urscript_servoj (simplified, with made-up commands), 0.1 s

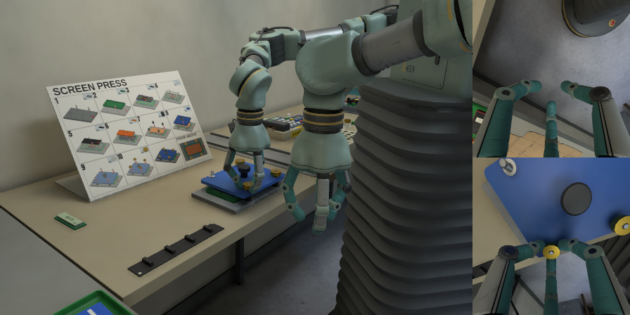R joints 83 12 -98 86 -126 95 61, 503 -5 856, 0 0 -100, -97 24 0, 26, tips 0 -20 147, 18 11 146, -18 11 147. L joints 109 51 -124 112 -109 81 -130, 452 291 921, 0 0 -100, -96 -29 0, 36, tips 0 26 146, 23 -13 147, -23 -13 147. Torso joints 374. Base. Camera 675 832 1229, -16 -93 -34, -99 16 0
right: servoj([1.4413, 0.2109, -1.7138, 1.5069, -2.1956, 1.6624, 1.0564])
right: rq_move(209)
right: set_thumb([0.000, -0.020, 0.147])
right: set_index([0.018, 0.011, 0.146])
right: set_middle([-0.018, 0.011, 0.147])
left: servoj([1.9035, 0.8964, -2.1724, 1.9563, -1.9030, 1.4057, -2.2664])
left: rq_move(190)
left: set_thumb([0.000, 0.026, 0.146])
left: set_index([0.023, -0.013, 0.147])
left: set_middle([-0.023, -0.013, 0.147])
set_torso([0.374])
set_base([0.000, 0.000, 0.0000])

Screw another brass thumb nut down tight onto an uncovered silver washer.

right: servoj([1.4410, 0.2112, -1.7140, 1.5095, -2.1960, 1.6626, 1.0583])
right: rq_move(238)
right: set_thumb([0.000, -0.015, 0.145])
right: set_index([0.013, 0.008, 0.145])
right: set_middle([-0.013, 0.008, 0.145])
left: rq_move(189)
left: set_thumb([0.000, 0.027, 0.146])
left: set_index([0.023, -0.014, 0.147])
left: set_middle([-0.023, -0.013, 0.146])
set_base([0.000, 0.000, -0.0001])
